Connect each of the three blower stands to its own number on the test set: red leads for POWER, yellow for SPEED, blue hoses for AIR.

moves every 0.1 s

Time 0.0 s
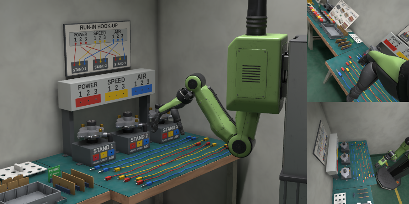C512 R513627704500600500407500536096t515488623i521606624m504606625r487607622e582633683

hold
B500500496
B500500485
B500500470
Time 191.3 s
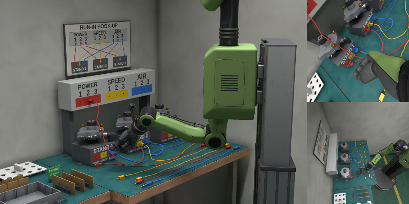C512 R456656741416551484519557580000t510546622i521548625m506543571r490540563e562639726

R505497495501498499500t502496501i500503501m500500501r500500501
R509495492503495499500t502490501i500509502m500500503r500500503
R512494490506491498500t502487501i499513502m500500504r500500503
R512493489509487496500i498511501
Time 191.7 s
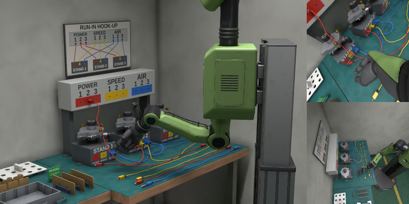C512 R460653738419555479512551585000t512536623i521555627m507543574r490540566e565639726

R512493489512484495500t501495501i498508500
R511493489514482494500t501499501
R510494489515480494500t502500501i499502499
R509495490516480493500i499501499
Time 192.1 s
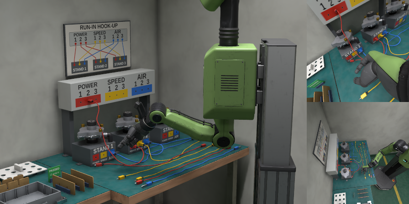C512 R466651733432567471490531594004t513533624i519560626m507543575r490540566e570638727

R507497493517480493500i498500499
R504500496517480493500
R500503499517480493500i498500500
R496505502517481493500t501501500i498500500
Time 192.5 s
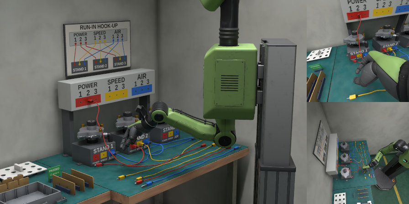C512 R467652732448581472463509593004t514533624i516560626m507543575r490540566e572637728

R492506506518481493500
R490507508518481493500
R489508509518481492500
R488508509518482492500
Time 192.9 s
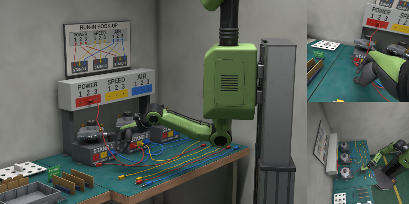C512 R463656736465592484438490578003t514534624i516560626m507543575r490540566e568637729

R488508510518482493500
R488508510519481493500
R488508510519481492500
R488508510519482492500
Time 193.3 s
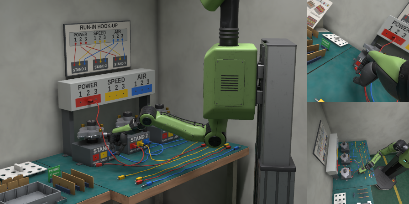C512 R459659740476597501420480556003t515534624i516560626m507543575r490540566e562638728

R488508510519482493500
R489509510519482493500
R490509509519482492500
R489509509519482492500
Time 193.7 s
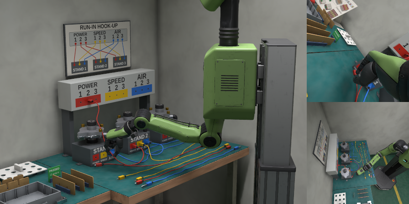C512 R454664746484595527405478521003t515534624i516560626m507543575r490540566e557638727

R489509510519483493500
R490509511519483493500
R490510512519483492500
R490512514520483492500
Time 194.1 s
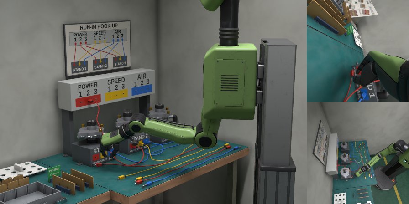C512 R449668752484586549401488490003t515534624i516560626m507543575r490540566e553638726

R490513518519484492500
R493516521516488493500
R498519524510494496500
R502521521505498498500
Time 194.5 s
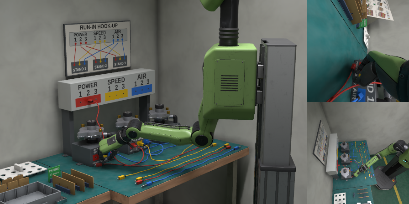C512 R446675762483575564403500475003t515534624i516560626m507543575r490540566e550637728

R502518512
R501512503
R501505496499500500500
R501501490499499500500
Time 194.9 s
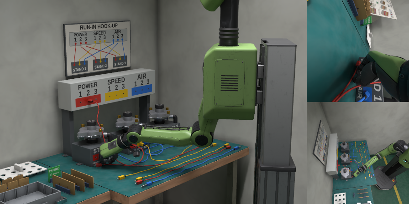C512 R447679763483575564403500474003t515534624i516560626m507543575r490540566e549637728

R502501484498498500500
R503501480498498500500
R504500477498498500500
R505500476497498499500
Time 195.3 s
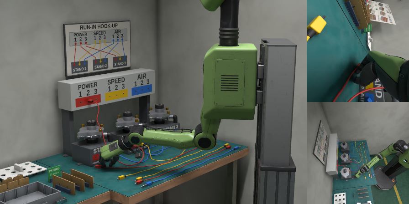C512 R448679754481577561404499471003t515534624i516560626m507543575r490540566e552638724

R506500475497498499500
R506501476498497500500
R507501478498498500500
R506500481497499500500
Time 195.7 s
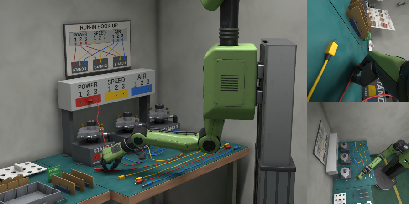C512 R451679744479579557405498468003t514534624i515560626m507543575r490540566e556641719

R505501486498499500500
R503501491
Rt501499500
hold
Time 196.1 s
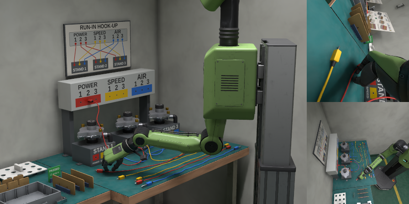C512 R453679741478580556406498467003t514534624i515560626m507543575r490540566e557641716

hold
R497501502
R493501505
R487501509501501500500
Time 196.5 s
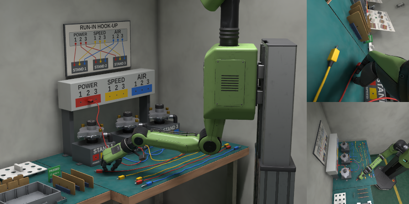C512 R451679742479580556405498468003t514533624i516560625m507543575r490540566e556641717

R482501512t502500501
R478500508
R476500502i500501500
R479501492499499500500t502502500
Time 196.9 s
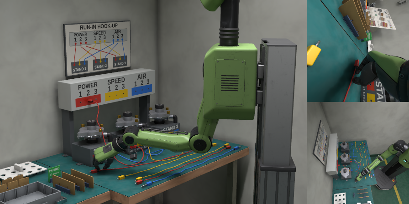C512 R441679744479580557405498468004t515532625i516559625m507543575r490540566e547640717

R484501483498498501500i500501500
R492501478497497501500t502502499i500502500
R498501478
R501501483498498500500t503502499
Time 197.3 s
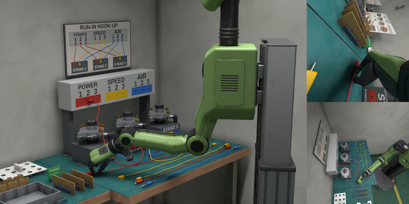C512 R438679736476581553407496465003t514534624i516560625m507543575r490540566e543640712

R501501488
R501501493
Ri499501501
Rt503499500i500500501
